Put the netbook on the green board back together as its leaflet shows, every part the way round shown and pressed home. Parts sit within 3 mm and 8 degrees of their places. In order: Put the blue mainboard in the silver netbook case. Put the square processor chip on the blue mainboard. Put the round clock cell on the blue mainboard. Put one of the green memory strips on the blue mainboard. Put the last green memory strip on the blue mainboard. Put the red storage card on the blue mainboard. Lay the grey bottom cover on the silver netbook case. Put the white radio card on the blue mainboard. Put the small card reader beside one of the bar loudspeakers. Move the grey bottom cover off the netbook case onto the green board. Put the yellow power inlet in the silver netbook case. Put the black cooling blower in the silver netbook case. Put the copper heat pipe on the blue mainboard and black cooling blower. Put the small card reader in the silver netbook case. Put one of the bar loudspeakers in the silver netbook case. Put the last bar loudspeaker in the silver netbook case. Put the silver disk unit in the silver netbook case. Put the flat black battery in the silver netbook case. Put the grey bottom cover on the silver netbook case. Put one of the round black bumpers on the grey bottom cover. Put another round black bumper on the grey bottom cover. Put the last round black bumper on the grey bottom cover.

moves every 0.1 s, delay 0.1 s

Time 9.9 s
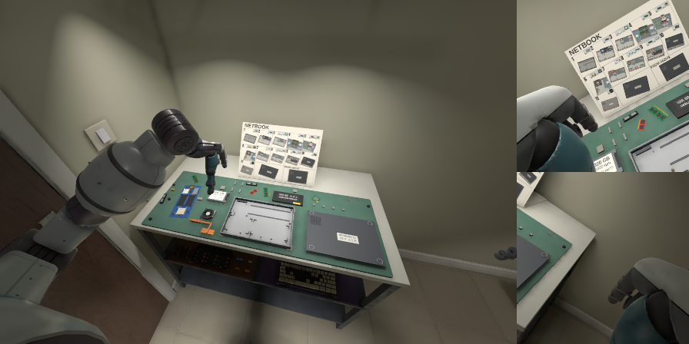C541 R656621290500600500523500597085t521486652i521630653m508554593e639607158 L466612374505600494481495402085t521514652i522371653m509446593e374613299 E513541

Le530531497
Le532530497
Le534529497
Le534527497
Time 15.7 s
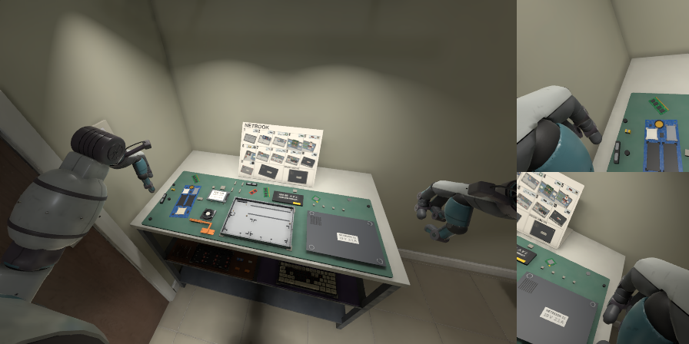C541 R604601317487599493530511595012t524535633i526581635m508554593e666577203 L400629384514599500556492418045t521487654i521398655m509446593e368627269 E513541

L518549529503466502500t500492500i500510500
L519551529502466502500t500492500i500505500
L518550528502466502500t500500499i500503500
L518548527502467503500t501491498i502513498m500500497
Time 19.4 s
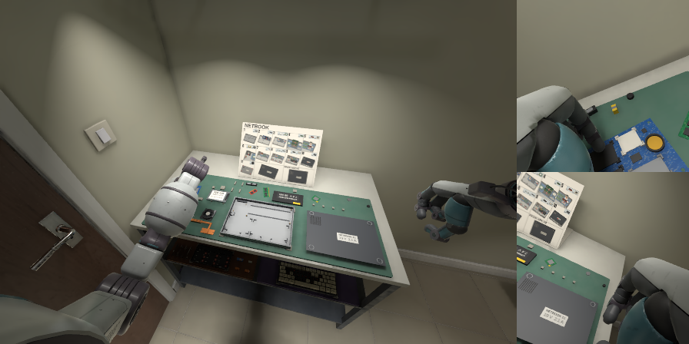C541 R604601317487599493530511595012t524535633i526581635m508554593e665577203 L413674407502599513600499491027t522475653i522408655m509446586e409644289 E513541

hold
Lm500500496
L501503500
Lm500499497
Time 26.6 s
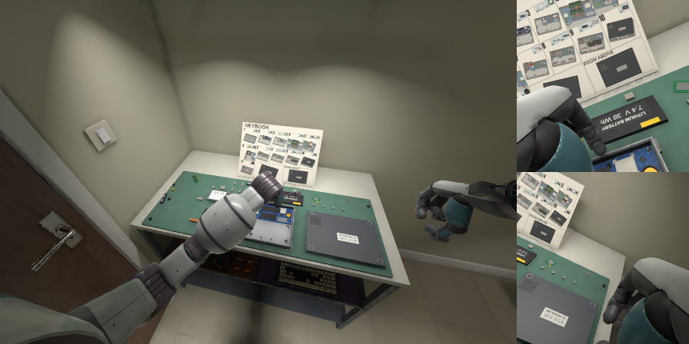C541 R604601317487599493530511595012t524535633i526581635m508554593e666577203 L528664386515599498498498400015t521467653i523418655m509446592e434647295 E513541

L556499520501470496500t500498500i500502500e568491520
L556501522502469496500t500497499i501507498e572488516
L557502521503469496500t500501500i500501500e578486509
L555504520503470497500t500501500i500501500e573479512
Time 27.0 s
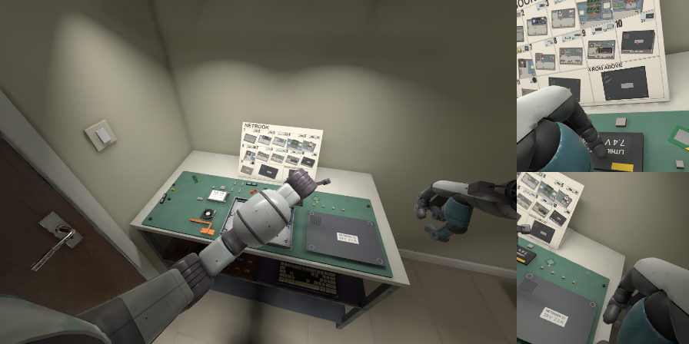C541 R604601317487599493530511595012t524535633i526581635m508554593e666578203 L550664394520598505538497408008t521463652i524423654m509446592e463643301 E513541

L549503517503474498500t501493499i501507499m500500498e557472520
L540503515503479498500t500500501i500499500m500500501e541469525
L528502511503484498500t500499500i500500499m500500501e527472522
L519501508502489499500t499503501i499495501e519477517
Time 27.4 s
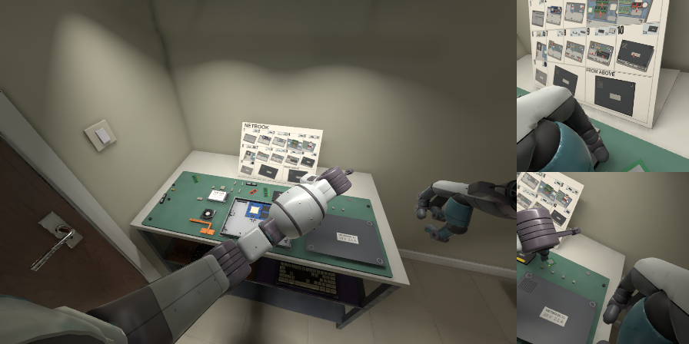C541 R604601317487599493530511595012t524535633i526581635m508554593e665577203 L568666401520597515567497426006t522462653i524424654m509446592e482631310 E513541

L509501504501494499500e510487509
hold
hold
hold
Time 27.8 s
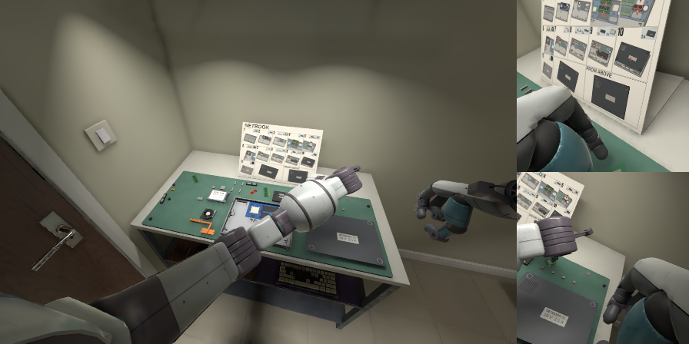C541 R604601317487599493530511595012t524535633i526581635m508554593e665578203 L572666403520596518572498431010t521464653i523421655m509446593e485628312 E513541

L500500500
L501502501
L503506502e500497504
L504510503e498494508
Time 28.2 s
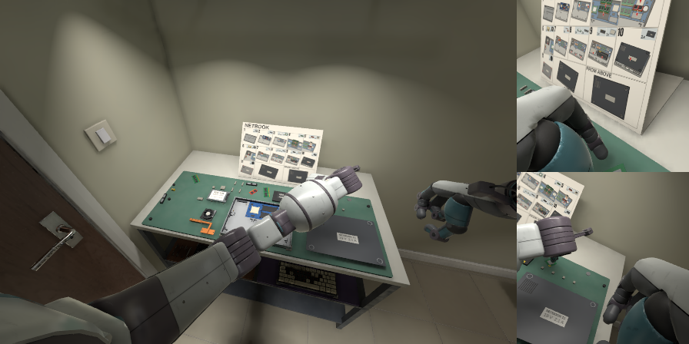C541 R605601317487599493530511595012t524535633i526581635m508554593e666578203 L572667403520596518572498431010t521464653i523421655m509446593e485627312 E513541

L504514505501500500500e497491511
L504514505e497491510
L503513503e497493507
L501510501e497496505
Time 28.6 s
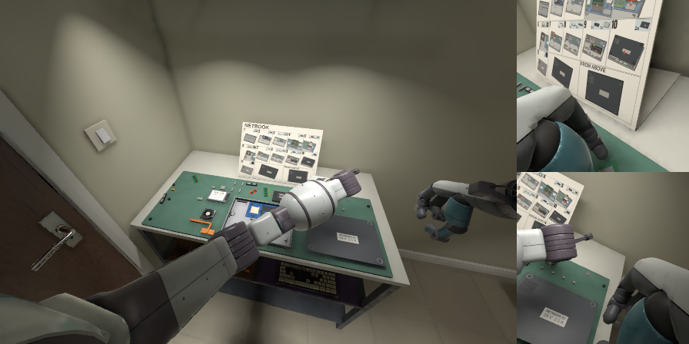C541 R604601317487599493530511595012t524535633i526581635m508554593e666577203 L574672405520596519572498431010t521464653i523421655m509446593e484624316 E513541

L500506500e496496505
L499503500e496497504
L499503500
hold
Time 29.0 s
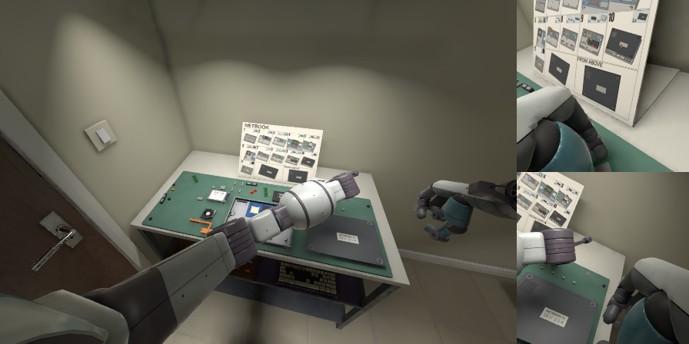C541 R605601317487599493530511595012t524535633i526581635m508554593e666578203 L574674405521596519572498431010t522464653i523421655m509446593e483623318 E513541

hold
Lt500497500i500501500
Lt500494500i501505500
L500502500t500493500
Lt500493499i501506500
Lt499492499i500505500
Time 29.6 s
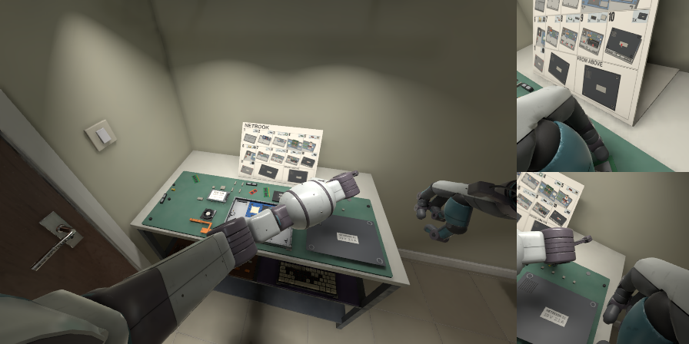C541 R604601317487599493530511595012t524535633i526581635m508554593e666578203 L574674405521596519572498431005t522461654i524425655m509446593e483623318 E513541

Lt499492499i500505500
L499502501500500500500i500505500
Lt500495498i501503499
Lt500492497i501506497m500500497
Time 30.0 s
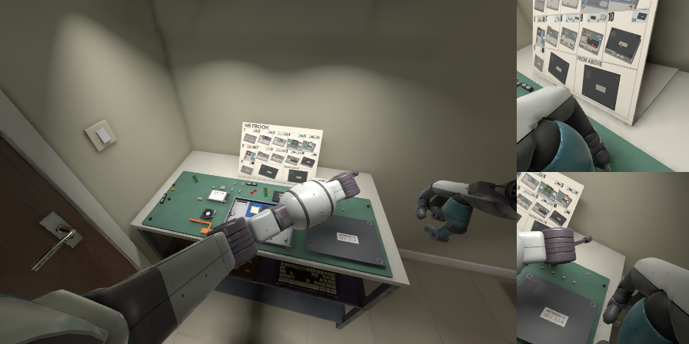C541 R604601317487599493530511595012t524535633i526581635m508554593e665577203 L574674405521596518572497431001t522459654i524429656m509446593e483623318 E513541

Lt500490497i501507497m500501496
Lm500501496
Lm500500496
L499500501m500500496
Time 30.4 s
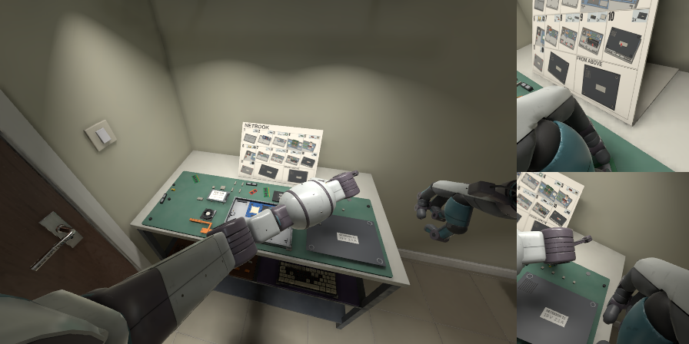C541 R604601317487599493530511595012t524535633i526581635m508554593e665577203 L574674405521596518572497431002t522460654i524428655m509447589e483623318 E513541

L499497501m500500496e497496505
L499491500e493492510
L498482500500501500500t501493498i501506498m500500496e489487515
L492476498500504500500i501505498m500499497e477487519
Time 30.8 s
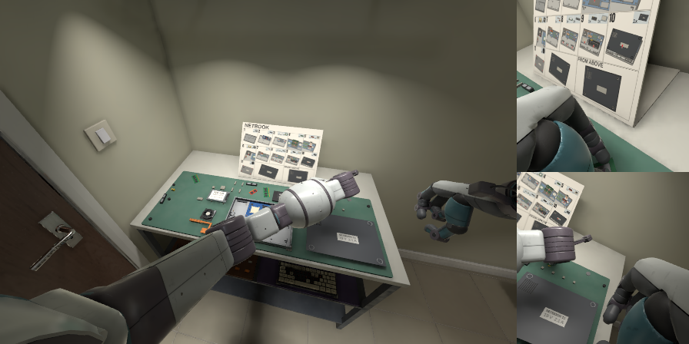C541 R604601317487599493530511595012t524535633i526581635m508554593e665577203 L574672405521596519572498431001t520459654i524428655m509446584e480620321 E513541

L480475495500507500500t502495499i501504499m500499499e461493518
L468479492499511499500t502494499i501505499m500499501e446502512
L458483491499514499500t501493498i501506498e435507506
L452486490499517499500i501507498e430509501
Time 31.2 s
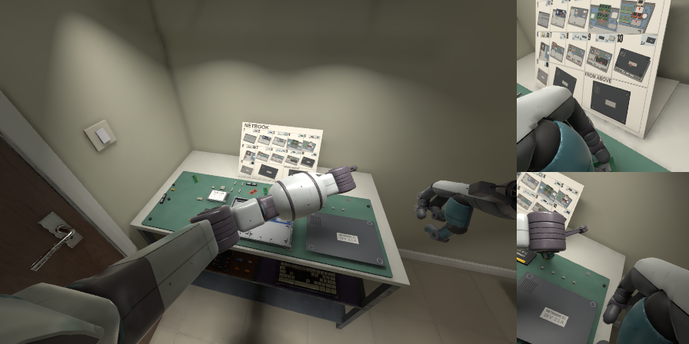C541 R604601317487599493530511595012t524535633i526581635m508554593e665577203 L565662403523596517564498423002t521458654i524427655m509445583e461619327 E513541

L450491488499518499500t501492498i501508498m500500499e430511494
L450493489499518499500t501491498m500500498e430508491
L451495489500518499500m500499497e429501491
L451497489499518498500e429496490
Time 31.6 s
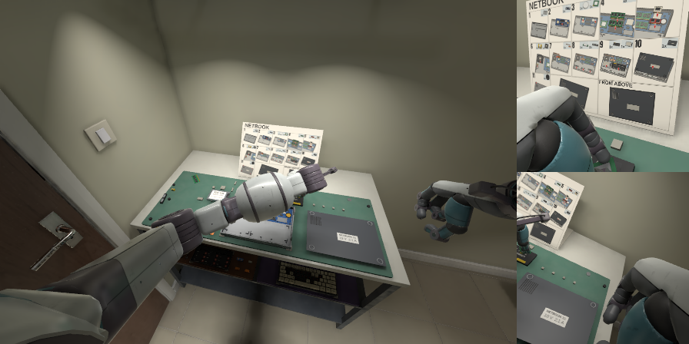C541 R604601317487599493530510595012t524535633i526581635m508554593e666577203 L546658398528595511543498410001t521458654i524427656m509445581e433622324 E513541

L450499489499518498500m500500498e430492487
L449499490499518498500e431489485
L449501489499518499500e433485483
L450503489499518499500e435482482
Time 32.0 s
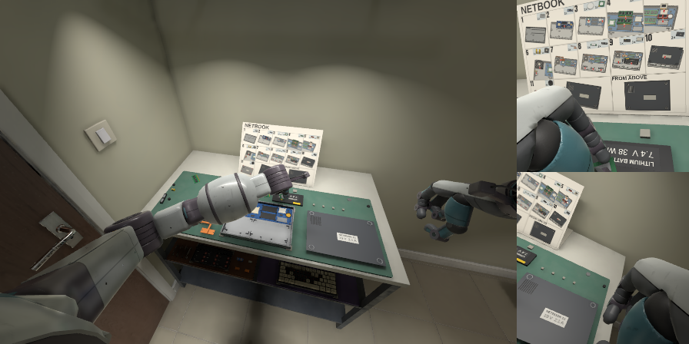C541 R605601317487599493530511595012t524535633i526581635m508554593e666577203 L526658393531595503520497402001t521458654i524427656m509445579e405618319 E513541

L451503489499518498500e437478480
L452507489499517498500e442478479
L455509491499516498500e449477479
L464513493499513499500
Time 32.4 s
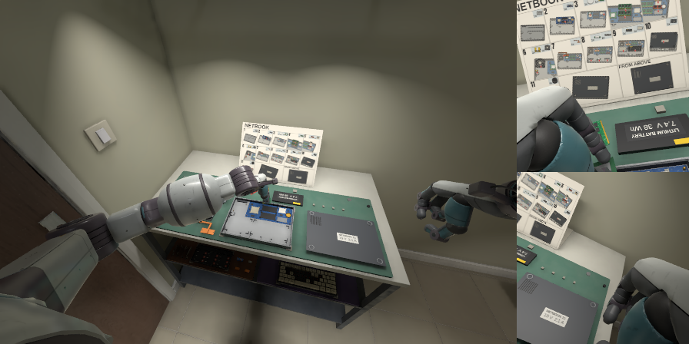C541 R604601317487599493530511595012t524535633i526581635m508554593e666577203 L507660388532595495496496400001t521458654i524427656m509445579e382609311 E513541

L476517496499509499500
L488519497499505499500
L496516499
L499508501t501493498
